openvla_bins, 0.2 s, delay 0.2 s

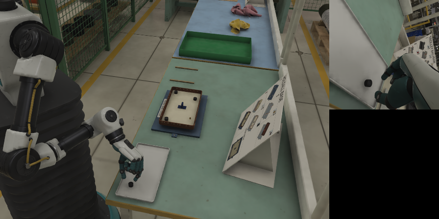R -123 239 1090, -13 98 16, 97 16 -18, 15, tips 15 26 124, 15 68 125, 6 44 74, -10 40 66, -22 39 60. Base. Camera 1687, 3 -81 -58

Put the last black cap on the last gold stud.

129 128 129 128 128 128 40 128 128 128 128 128 128 128 128 128 128 128 128 128 128 128 128 128 128
